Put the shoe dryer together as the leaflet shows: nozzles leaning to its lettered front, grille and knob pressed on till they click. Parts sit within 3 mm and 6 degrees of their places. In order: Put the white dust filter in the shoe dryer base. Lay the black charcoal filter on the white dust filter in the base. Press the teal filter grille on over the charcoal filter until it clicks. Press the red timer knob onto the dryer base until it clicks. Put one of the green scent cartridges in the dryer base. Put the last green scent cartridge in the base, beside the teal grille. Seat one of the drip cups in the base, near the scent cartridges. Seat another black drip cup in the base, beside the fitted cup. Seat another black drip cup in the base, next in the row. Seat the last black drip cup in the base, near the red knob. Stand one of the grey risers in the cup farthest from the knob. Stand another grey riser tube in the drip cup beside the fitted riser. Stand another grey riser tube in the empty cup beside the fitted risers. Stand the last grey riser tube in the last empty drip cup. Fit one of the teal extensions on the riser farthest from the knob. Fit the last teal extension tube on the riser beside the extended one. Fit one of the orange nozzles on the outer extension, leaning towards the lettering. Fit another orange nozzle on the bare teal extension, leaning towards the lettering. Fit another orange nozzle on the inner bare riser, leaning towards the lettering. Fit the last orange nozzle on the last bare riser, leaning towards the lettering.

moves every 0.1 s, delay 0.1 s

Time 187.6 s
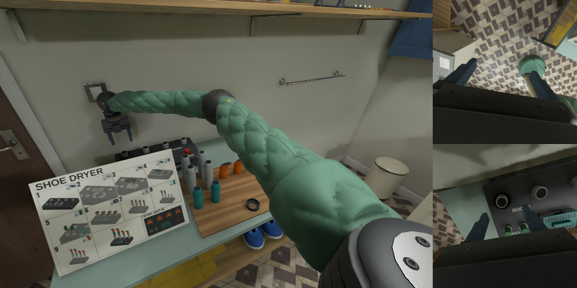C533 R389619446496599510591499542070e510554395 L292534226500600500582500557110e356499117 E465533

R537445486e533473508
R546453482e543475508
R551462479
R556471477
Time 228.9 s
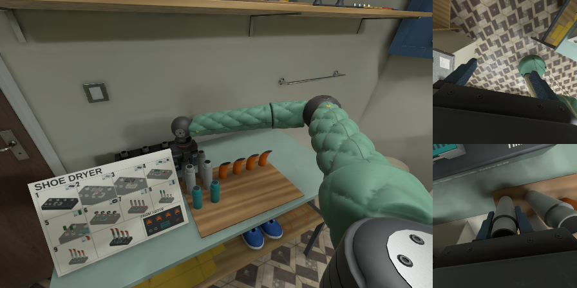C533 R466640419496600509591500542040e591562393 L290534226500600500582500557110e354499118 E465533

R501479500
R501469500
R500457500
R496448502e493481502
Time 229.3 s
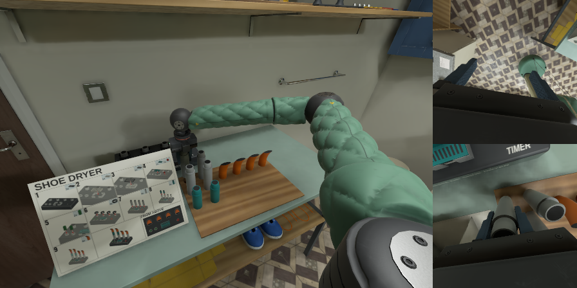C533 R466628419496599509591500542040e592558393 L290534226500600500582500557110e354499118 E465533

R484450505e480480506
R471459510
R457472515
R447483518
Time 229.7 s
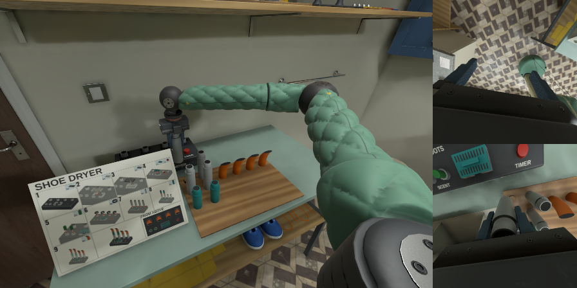C533 R456611423496600509591500542040e585552395 L290534226500600500582500557110e354499118 E465533

R442485520
R443485520e436492507
R444485520
R444486519
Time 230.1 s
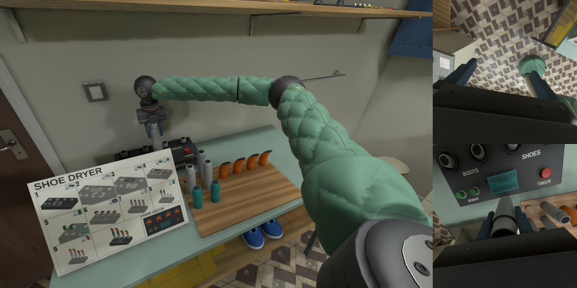C533 R432605431496600508591500542040e561548399 L291533226500600500582500557110e355498118 E465533

R443487519
R442490520
R442494521
R444499520
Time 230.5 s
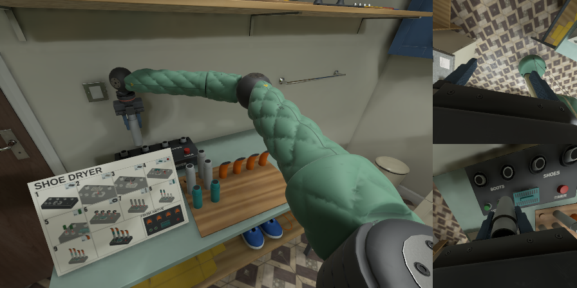C533 R407600440496600508591500542040e534546399 L291533226500600500582500557110e355498118 E465533

R451505518
R459511515
R473517510
R487520506
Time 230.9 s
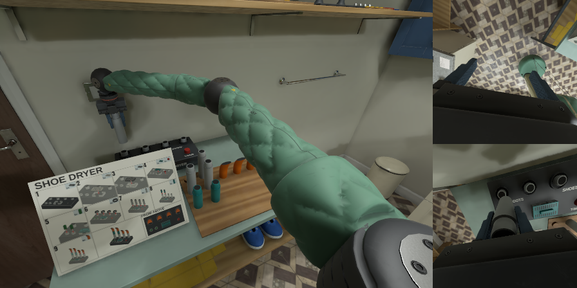C533 R386605448496600508591500542040e506549393 L292533226500600500582500557110e357498117 E465533

R496519503
R500513501
R502506501
R502501500
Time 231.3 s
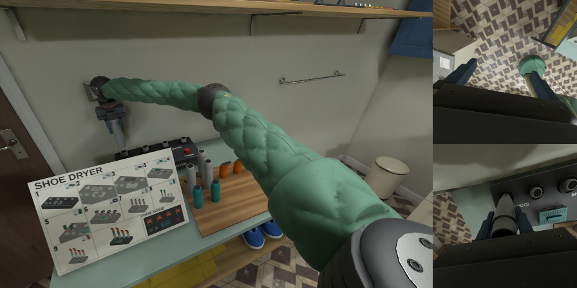C533 R384612449496600509591500542040e503553392 L292533226500600500582500557110e356498117 E465533

hold
hold
R502506499
R502514499
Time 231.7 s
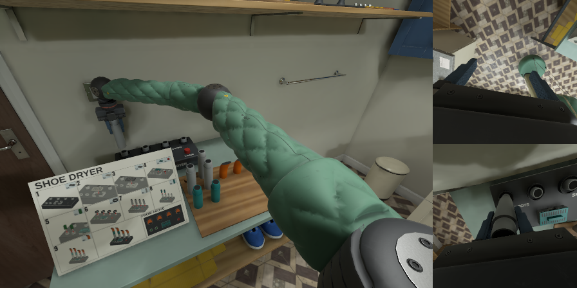C533 R384613449496600509591500542040e503553393 L292533226500600500582500557110e356498118 E465533

R502516499
R501512500
R501510500
R502510499
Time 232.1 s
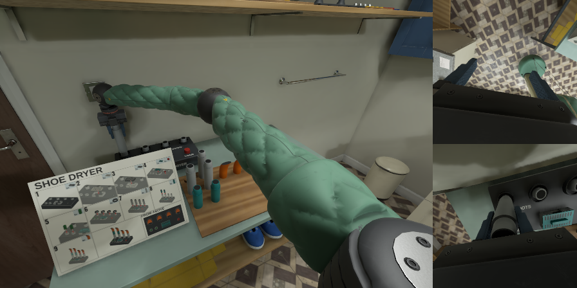C533 R383619449496600509591500542040e503557392 L292533226500600500582500557110e356498117 E465533

R502509499
R502509499
R502509499
R502508500
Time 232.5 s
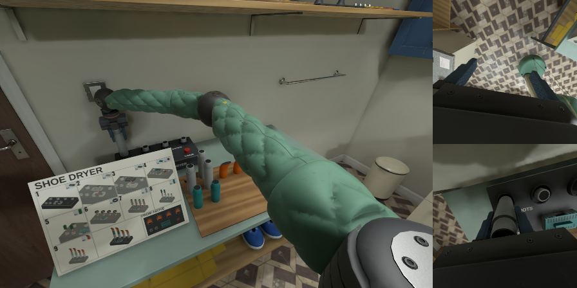C533 R384624449496600509591500542040e503559392 L292533226500600500582500557110e356498117 E465533

R501504500
R501500499
hold
hold
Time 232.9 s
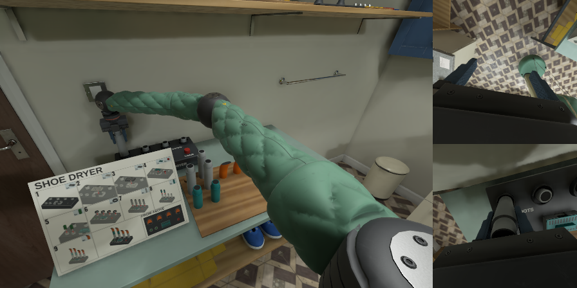C533 R384625449496599509591500542040e503560393 L291533226500600500582500557110e356498118 E465533

R502499500500500500513
hold
hold
hold
R501496499
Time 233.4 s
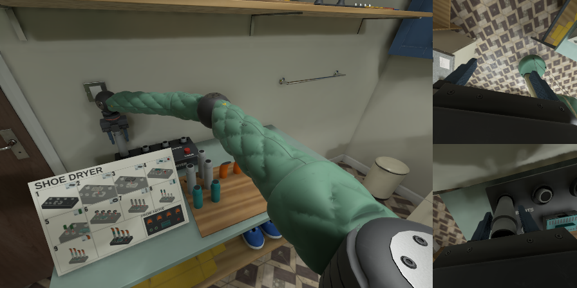C533 R384626449496600509591500542053e503560392 L291533226500600500582500557110e356498118 E465533

R501487499
R502476499
R502464500
R503457499
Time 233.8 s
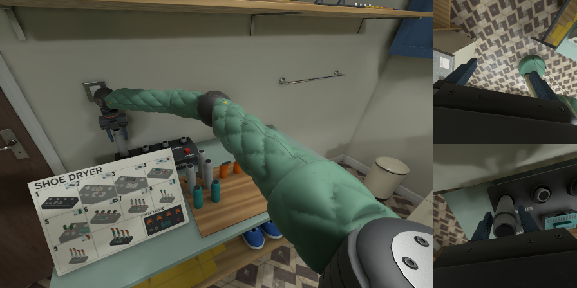C533 R384621449496599509591500542053e503557392 L292533226500600500582500557110e356498117 E465533

R507457498
R515464497500500500506e503483501
R533473494
R551482491
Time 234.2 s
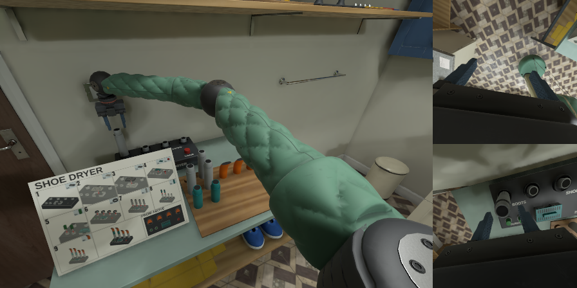C533 R386604448496599509591500542053e507549394 L292533226501600500582500557110e356498117 E465533

R565491489499500500500
R567495487
R570500486
R569503485
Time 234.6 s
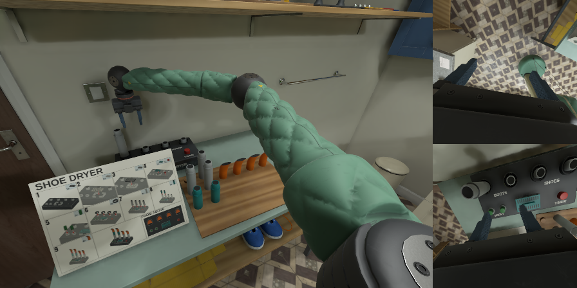C533 R414600442495599510591500542059e542546400 L291534226500600500582500557110e355499117 E465533

R568505486
R567506486e560504497
R569507486
R569508486
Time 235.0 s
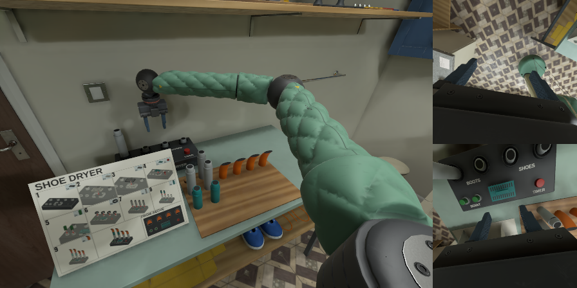C533 R442602436495599509591500542059e571548398 L291534226501600500582500557110e355499117 E465533

R568511487
R567514488
R559516488
R553519489e541508485
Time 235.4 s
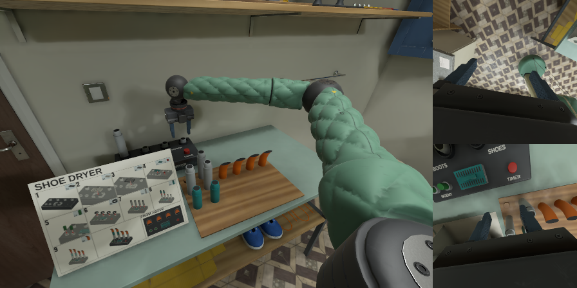C533 R466606431495599509591500542059e591551393 L291534226500600500582500557110e354499118 E465533

R539522492e530506488
R526522495
R514519497
R505514499
